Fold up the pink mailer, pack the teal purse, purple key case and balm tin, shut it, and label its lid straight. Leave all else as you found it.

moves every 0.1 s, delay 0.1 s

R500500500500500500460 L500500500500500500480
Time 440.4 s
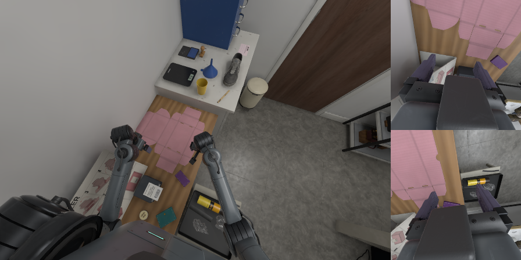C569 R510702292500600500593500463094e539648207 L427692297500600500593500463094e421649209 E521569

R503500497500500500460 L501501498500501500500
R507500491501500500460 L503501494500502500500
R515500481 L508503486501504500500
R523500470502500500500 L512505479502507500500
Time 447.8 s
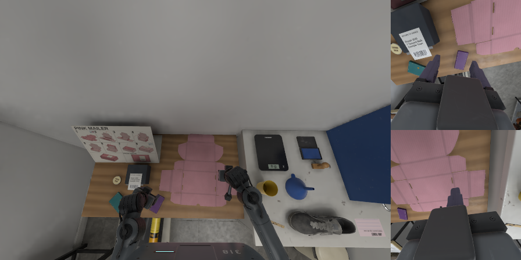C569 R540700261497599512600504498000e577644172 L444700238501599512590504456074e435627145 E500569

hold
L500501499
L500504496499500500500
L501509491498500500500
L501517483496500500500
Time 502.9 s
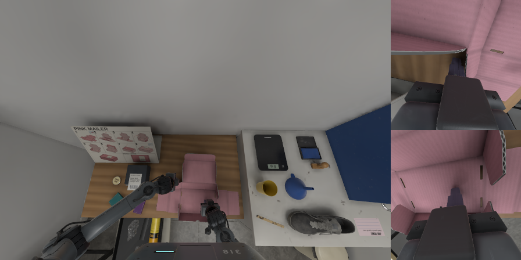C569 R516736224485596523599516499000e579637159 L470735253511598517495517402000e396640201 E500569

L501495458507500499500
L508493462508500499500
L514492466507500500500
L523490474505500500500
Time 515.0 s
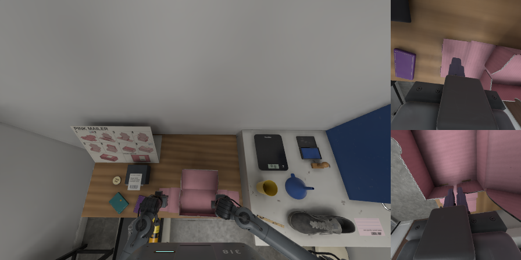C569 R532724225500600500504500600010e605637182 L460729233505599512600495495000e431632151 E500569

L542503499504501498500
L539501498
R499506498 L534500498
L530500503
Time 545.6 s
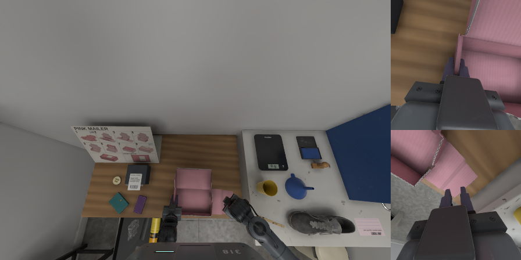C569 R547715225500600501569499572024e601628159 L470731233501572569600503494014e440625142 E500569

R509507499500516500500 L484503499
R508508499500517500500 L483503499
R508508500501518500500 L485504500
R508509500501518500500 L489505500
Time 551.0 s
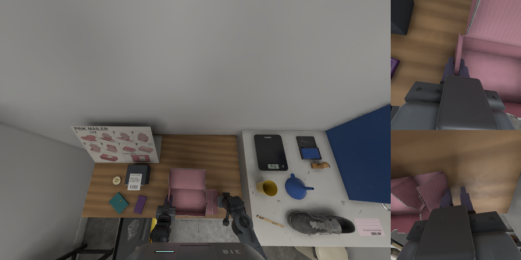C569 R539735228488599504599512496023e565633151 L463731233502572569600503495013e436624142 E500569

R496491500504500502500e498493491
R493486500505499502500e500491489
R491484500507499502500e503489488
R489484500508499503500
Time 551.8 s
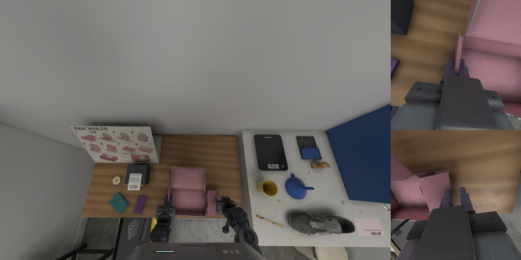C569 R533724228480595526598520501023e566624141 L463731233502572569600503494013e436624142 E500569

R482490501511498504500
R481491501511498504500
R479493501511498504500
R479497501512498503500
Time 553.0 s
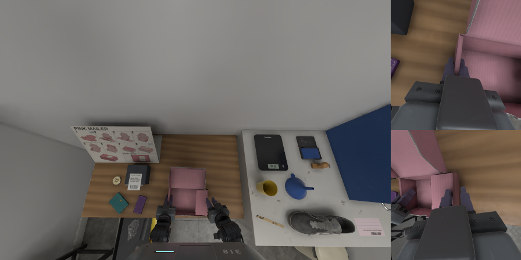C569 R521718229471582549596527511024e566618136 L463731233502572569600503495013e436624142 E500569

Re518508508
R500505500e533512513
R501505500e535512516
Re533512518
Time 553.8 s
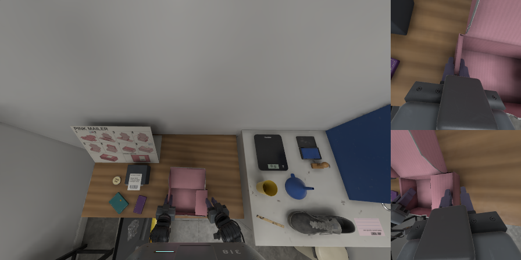C569 R521718229471582549596527511024e591625149 L463731233502572569600503495013e436624142 E500569

R492503497506501496500e495506504
R486504497510502495500
R485508498511503494500
R484513500509505492500
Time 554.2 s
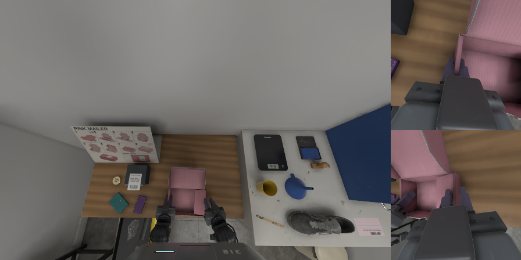C569 R517719228477576561597520511024e585627149 L463731233502572569600503495013e436624142 E500569

R489517504506508489500
R498518504503509489500
R502521504501509490500
R504520503500508491476
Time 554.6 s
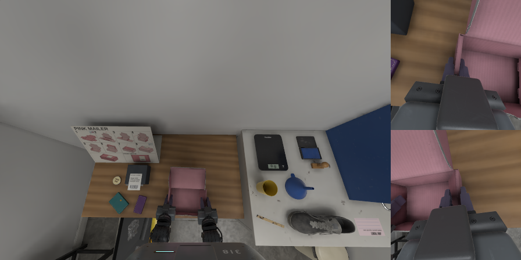C569 R514727230497574567600505499024e567632149 L463731233502572569600503495013e436624142 E500569

R505512501499504492500
R504506500499501494500
hold
hold
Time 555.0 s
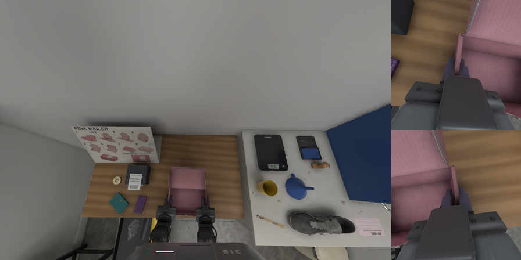C569 R516730230505574567600497496015e561633151 L463731233502572569600503495013e436624142 E500569

hold
hold
hold
R499502500500500498508
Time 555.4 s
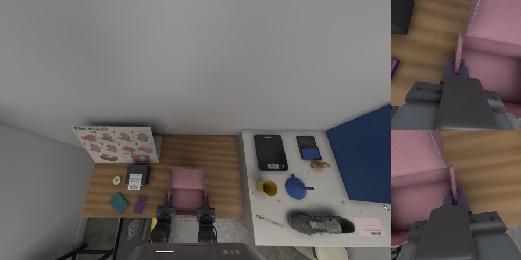C569 R516730230505574567600498496014e562633151 L463731233502572569600503495013e436624142 E500569

R500508500
R500514500500500497500
R501516500500500496500
R501513500500500497508
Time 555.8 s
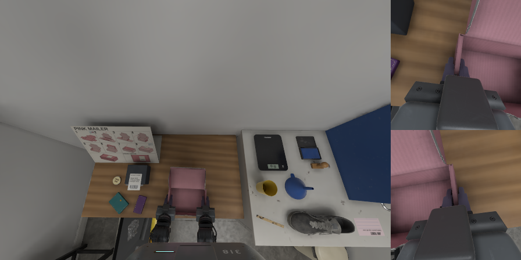C569 R516732230507575566600495495016e560634152 L463732233502572569600503495013e436624142 E500569

R500512500501499498500
R501511501
R501510501503499498508
hold
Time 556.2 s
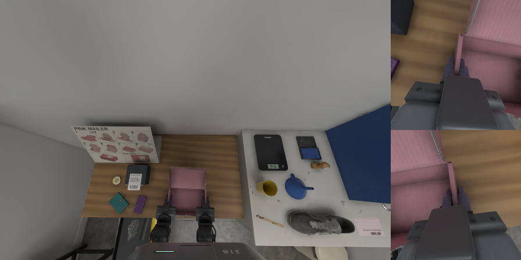C569 R516733230508576564600494495017e559634152 L463731233502572569600503495013e436624142 E500569

hold
R501510502504500498500
hold
R501511502
R501511502504500497500
R502511502
hold
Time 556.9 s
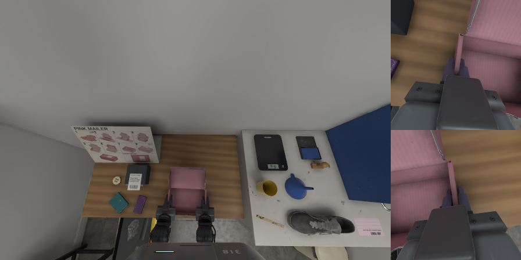C569 R516733230508577563600493496017e559634152 L463731233502572569600503495013e436624142 E500569

hold
R501512502
R501512502505500498500
R502513502
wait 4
R502509502505500497490
R501506502
R501502502506500497500
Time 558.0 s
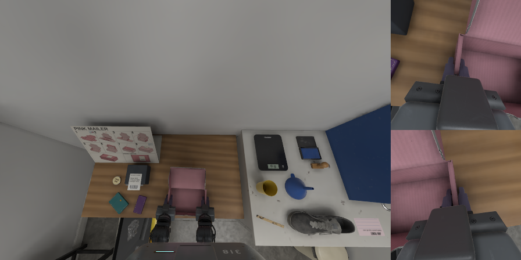C569 R516734230508577563600492496017e559634152 L463731233502572569600503495013e436624142 E500569

R501499502506500496500
R501498502506500495492
R501497502505500493492
R501498502505500493492
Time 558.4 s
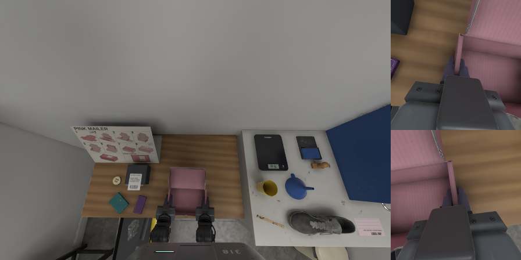C569 R516733230510577563599491496015e558634152 L463731233502572569600502495013e436624142 E500569

L496511499
hold
hold
R501502502
R501505502
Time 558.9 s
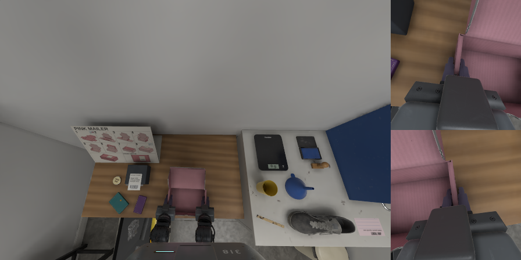C569 R516733230510577563599490496016e558634152 L463731233502572569600502494013e436624142 E500569

R502506502
R502506502
hold
hold
R502507502505501495507
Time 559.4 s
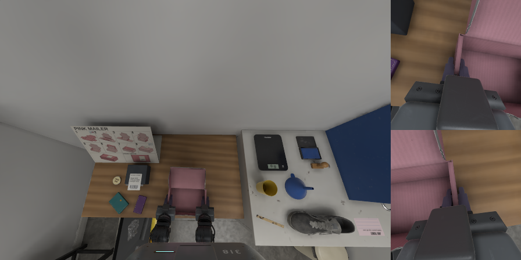C569 R517734230510577563599490497016e558634153 L463731233502572569600503495013e436624142 E500569

R502508502
R502509502
R503510502505501496507
R502511502505501497507
R503512502
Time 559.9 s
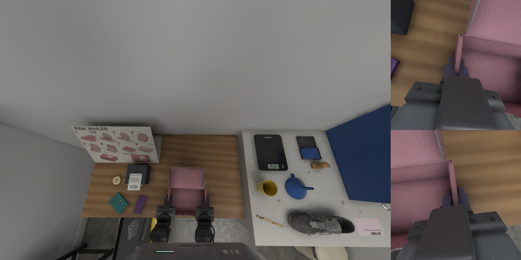C569 R517734230511577563599488497018e557634153 L463732233502572569600503495013e436624142 E500569

hold
hold
hold
hold
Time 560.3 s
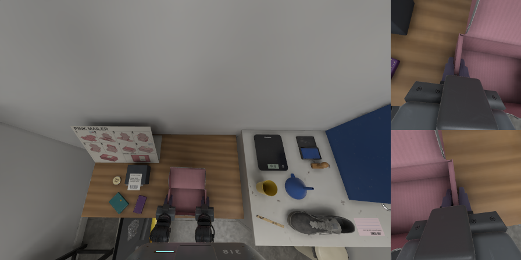C569 R517734230511577563599488497018e557634153 L463731233502572569600503495013e436624142 E500569

hold
R502509502506501498500 L496510499500500503510
R502508502506501499500 L496510500500500504507
R501507502 L496509500500500505500
R501505502506500500500 L496506502
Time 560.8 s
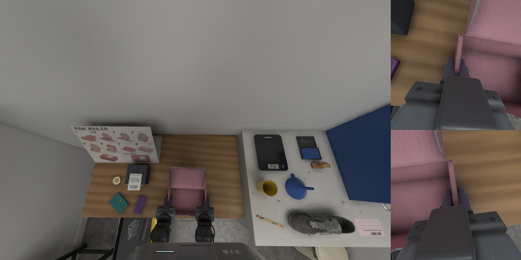C569 R517734230511578562599489496017e557634153 L463732233500573568600505494023e437625142 E500569

R500504502507500501500 L497506502502500503500
R500503503 L497507503502500503500
R500503502506500500500 L497509503502500503500
L497511503503500503500
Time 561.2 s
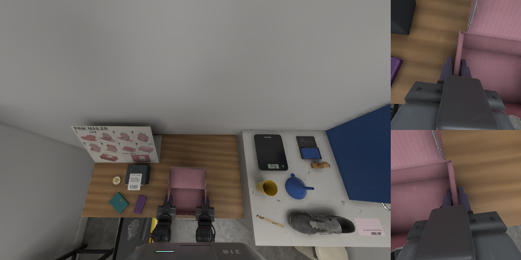C569 R516733230509577563600492496017e558634152 L463733232497574567599509495020e439625143 E500569

L497512503503500503500
L497513503
L497513504504500502500
L497512504
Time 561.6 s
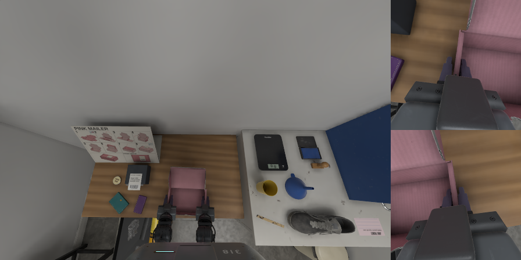C569 R516734230509577564600492495016e558634152 L462733232495575566599512494021e440625143 E500569

hold
hold
hold
R499501502504500502516 L499504504506500495511
R498497502505500506500 L501497504506500490500
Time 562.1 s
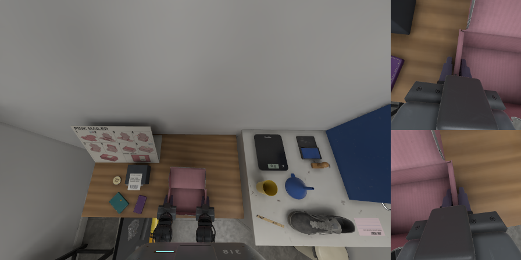C569 R516733230509577564600493495016e559634152 L462733232495576565599511494020e438625142 E500569

R498497502 L501496504505500493500
R499499501504499501500
R499500501
R500500500501500500500 L500499500
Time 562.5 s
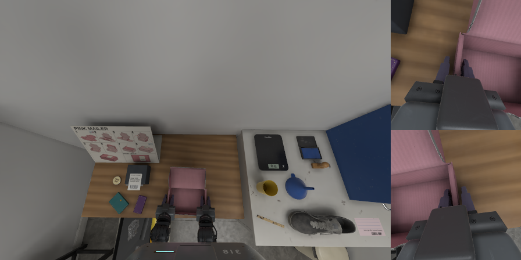C569 R516732230505575566600498495032e561633151 L463732233502573568600503494032e436624142 E500569

R500495499499500500500 L500493497499500500500
R500489497497500501500 L500485494495499500500
R500479493493500501500 L499472490490499499500
R500471490489500501500e510488486 L496464487485500500540
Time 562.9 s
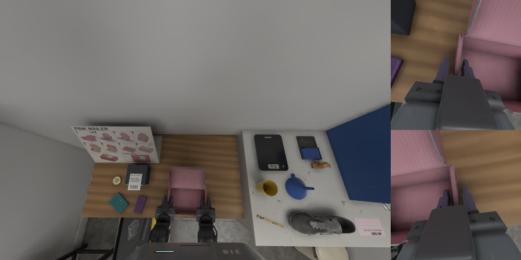C569 R516729229504577563600498496032e563631148 L463727231501577564600503495032e435619138 E500569

R500470491488498502500 L482470487483502501540
R505474493490496502500 L468482490482504501540
R511482496491492501500 L455493492482505502540
R517489498491487501500 L449499492482506503527
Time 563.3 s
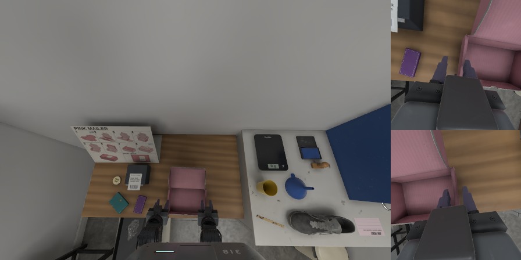C569 R517716225499587549600501500032e570626144 L453715226502591542600502490054e425613135 E500569

R520493500492486502500 L449501493482506503500
R520494499493486502500 L450501493483506502500
R517496499494487502500 L453501493484505502500e469506518
R515497500495488501500 L457501493485505503500
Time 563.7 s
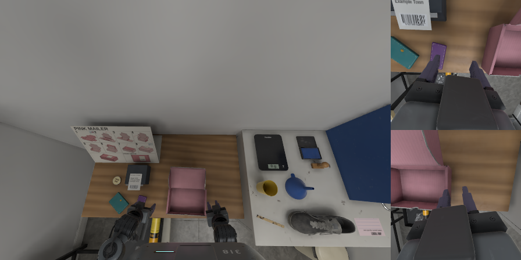C569 R526712225488592537598504521032e587624146 L430715223501599517598502481074e408613141 E500569

R516496501495488501500 L466501495488504502500
R518496500494487502500 L484501496
R517496499495489502500 L498502498
R509498499497495501500
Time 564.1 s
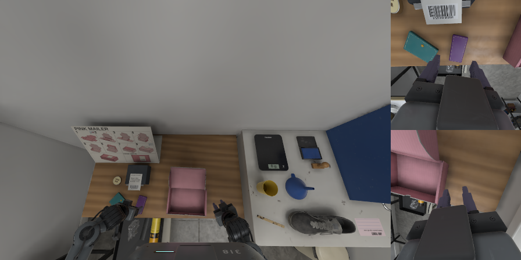C569 R533710225480594527592509539032e602621151 L419715221499600503597502476074e407617145 E500569

hold
R498501500500500500500
hold
hold
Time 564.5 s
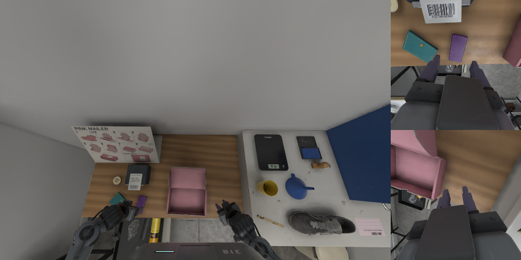C569 R534710224479595524591510541032e603621152 L419715221499600503597502476074e407618145 E500569

hold
L500509501
L500519502
L501531503500501500500
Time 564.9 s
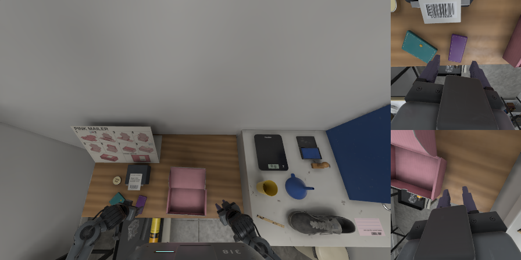C569 R534710224479595524591510541032e603621152 L419718221499600503597502476074e407619146 E500569

L500538503
L499538502
L499531501
L500518501
